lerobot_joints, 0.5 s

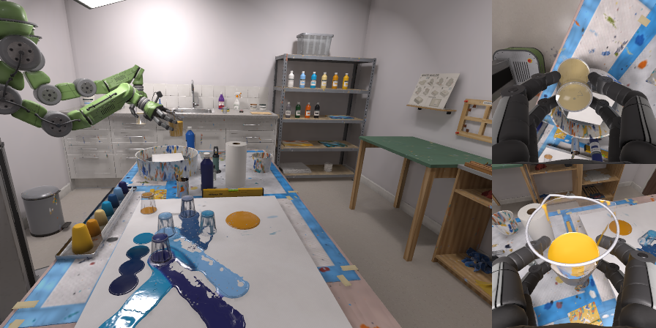R joints -9 -26 69 75 111 89 -72, 601 -268 347, 66 -56 -50, -64 -77 1, 58, tips 18 -38 147, 18 36 146, -18 37 146, -18 -38 146. L joints 11 17 72 24 119 149 -73, 585 310 312, -1 -1 -100, 100 0 -1, 35, tips 18 25 146, 18 -25 146, -18 -23 146, -18 23 147. Torso joints 785. Base. Camera 175 -1456 559, 54 78 -31, 83 -56 3
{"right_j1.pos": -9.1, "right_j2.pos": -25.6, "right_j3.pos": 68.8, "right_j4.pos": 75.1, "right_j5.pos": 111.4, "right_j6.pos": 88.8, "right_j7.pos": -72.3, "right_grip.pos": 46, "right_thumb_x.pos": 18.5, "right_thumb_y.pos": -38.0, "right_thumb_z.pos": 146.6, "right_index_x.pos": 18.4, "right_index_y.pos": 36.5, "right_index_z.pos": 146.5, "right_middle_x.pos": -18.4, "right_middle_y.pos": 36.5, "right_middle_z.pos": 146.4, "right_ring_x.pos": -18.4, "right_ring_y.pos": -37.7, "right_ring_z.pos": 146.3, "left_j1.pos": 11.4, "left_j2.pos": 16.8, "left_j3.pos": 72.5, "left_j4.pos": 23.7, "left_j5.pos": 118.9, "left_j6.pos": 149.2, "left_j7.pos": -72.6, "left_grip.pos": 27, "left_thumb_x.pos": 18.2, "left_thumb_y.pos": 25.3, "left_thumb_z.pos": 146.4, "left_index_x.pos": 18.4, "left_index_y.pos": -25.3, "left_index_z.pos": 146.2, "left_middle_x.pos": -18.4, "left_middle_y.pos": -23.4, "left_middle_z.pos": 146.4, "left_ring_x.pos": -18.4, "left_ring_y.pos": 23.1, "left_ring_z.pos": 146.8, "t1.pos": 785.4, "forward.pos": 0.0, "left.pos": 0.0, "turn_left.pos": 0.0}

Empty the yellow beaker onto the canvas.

{"right_j1.pos": -9.6, "right_j2.pos": -26.3, "right_j3.pos": 68.9, "right_j4.pos": 75.7, "right_j5.pos": 110.7, "right_j6.pos": 88.9, "right_j7.pos": -71.8, "right_grip.pos": 35, "right_thumb_x.pos": 18.5, "right_thumb_y.pos": -29.2, "right_thumb_z.pos": 145.6, "right_index_x.pos": 18.4, "right_index_y.pos": 23.0, "right_index_z.pos": 144.6, "right_middle_x.pos": -18.4, "right_middle_y.pos": 22.8, "right_middle_z.pos": 144.4, "right_ring_x.pos": -18.4, "right_ring_y.pos": -24.0, "right_ring_z.pos": 144.4, "left_j1.pos": 11.7, "left_j2.pos": 16.4, "left_j3.pos": 73.0, "left_j4.pos": 23.8, "left_j5.pos": 118.9, "left_j6.pos": 149.2, "left_j7.pos": -72.9, "left_grip.pos": 15, "left_thumb_x.pos": 18.6, "left_thumb_y.pos": 17.9, "left_thumb_z.pos": 144.4, "left_index_x.pos": 19.4, "left_index_y.pos": -15.5, "left_index_z.pos": 143.5, "left_middle_x.pos": -17.4, "left_middle_y.pos": -14.5, "left_middle_z.pos": 143.5, "left_ring_x.pos": -17.4, "left_ring_y.pos": 16.1, "left_ring_z.pos": 145.4, "t1.pos": 785.5, "forward.pos": 6.4, "left.pos": -121.9, "turn_left.pos": -11.4}
